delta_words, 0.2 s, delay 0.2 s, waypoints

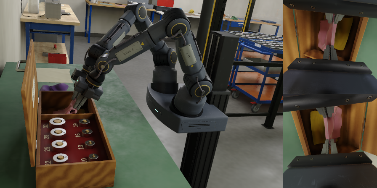R -231 527 1198, -37 89 -26, -86 -43 -26, 5. L -206 526 1113, -46 89 2, 86 44 27, 3. Base. Camera 616, 5 37 93, 99 -12 0

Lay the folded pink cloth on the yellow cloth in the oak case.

R right 7 down 15 away 2 tipaway 1 tipright 3 open 1 L right 7 down 16 away 2 tipaway 1 tipright 3 open 3 B500500500
